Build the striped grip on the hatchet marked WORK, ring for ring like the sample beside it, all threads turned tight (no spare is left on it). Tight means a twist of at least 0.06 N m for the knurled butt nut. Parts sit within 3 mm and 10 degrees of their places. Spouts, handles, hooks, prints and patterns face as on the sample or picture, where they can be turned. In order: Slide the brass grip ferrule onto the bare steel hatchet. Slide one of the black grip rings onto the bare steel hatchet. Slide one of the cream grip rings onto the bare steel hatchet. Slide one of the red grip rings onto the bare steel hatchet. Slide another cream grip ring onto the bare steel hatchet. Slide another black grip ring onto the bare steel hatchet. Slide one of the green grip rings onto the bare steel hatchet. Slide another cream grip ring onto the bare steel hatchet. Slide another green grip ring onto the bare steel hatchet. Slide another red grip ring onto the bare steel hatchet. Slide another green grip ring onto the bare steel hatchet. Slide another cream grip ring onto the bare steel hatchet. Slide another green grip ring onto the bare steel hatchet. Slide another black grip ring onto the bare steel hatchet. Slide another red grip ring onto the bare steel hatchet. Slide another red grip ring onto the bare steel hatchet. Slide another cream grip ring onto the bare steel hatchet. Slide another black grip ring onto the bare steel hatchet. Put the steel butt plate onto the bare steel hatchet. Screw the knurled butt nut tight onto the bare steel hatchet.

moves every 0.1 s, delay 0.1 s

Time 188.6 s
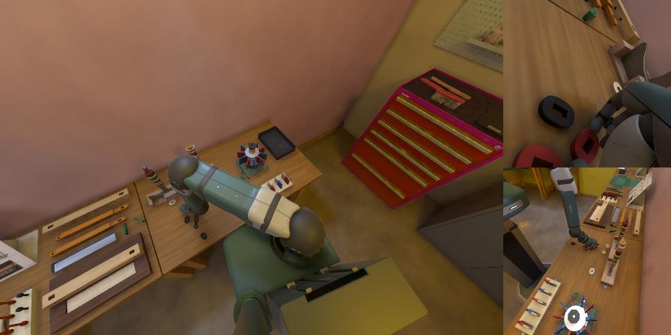C557 R416745330504599512405500530021t517521607i517571607m506543569e455605313

R497499511487522507500
R499499508483529510500
R500500505481531513500
R501501504482531516500
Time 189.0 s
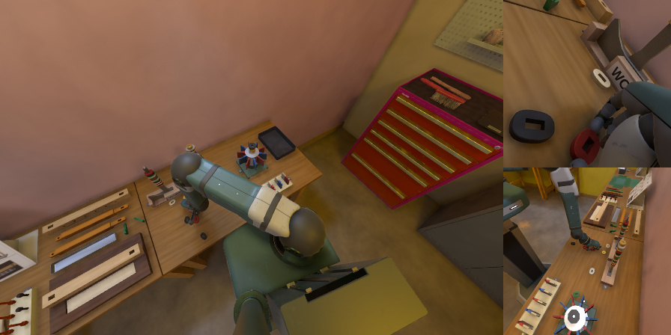C557 R415745334496600495417499556021t517521607i517571607m506543569e457606315

R501501502483530519500
R501501501484528522500
R501501501486526525500
R502501501488522526500
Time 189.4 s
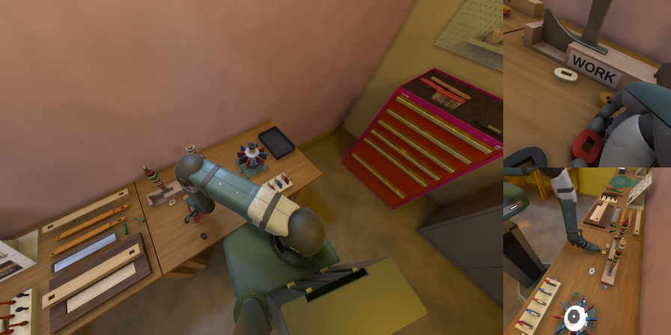C557 R414745334464591479449500586021t517521607i517571607m506543569e457611317

R502501500491516522500
R501500500494510516500i500498500
R500500500497505509500i500499500
R500500500499502504500t500499500i500501500
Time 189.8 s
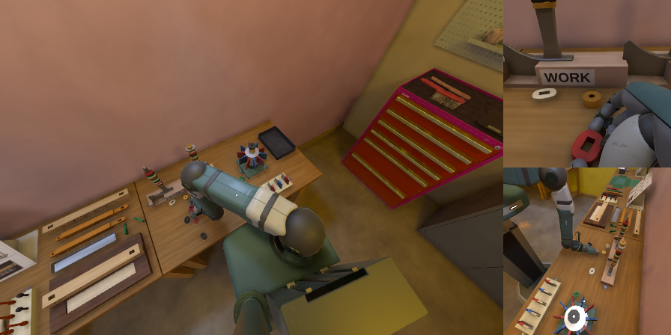C557 R413744334433571480472500596021t517521607i517571607m506543569e458621318

Rt499496500i500503499
Rt499495501i500505500
Rt499495500i499506500m500500503
Rt500498500i499504500m500500504
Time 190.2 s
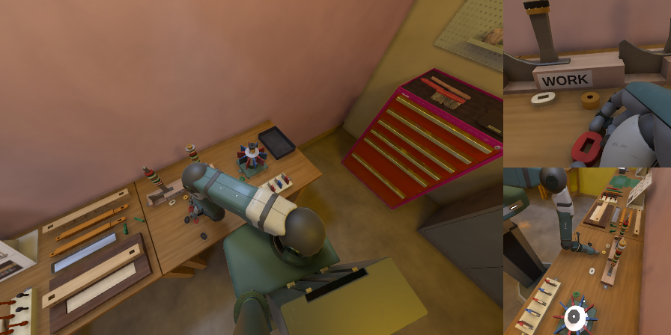C557 R413744334430569481474500597026t516518607i517574607m506543569e458622318

Rm500500504
Rm500500503
hold
hold
